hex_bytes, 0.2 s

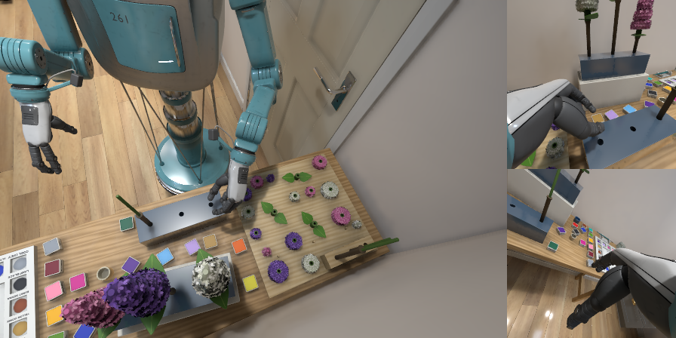R -432 589 324, 0 100 0, -6 0 -100, 96, tips 15 -12 123, 21 106 124, 4 106 125. L -43 631 205, -58 77 -26, -36 5 93, 14, tips 15 -26 125, 15 -67 126, 6 -44 75. Base. Camera 761, 9 89 44, 100 -10 0

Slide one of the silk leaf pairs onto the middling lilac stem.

8008008008008008000008008008008008008008008008005E27AD7128B4828728DA6800800800800800800800800800800800800
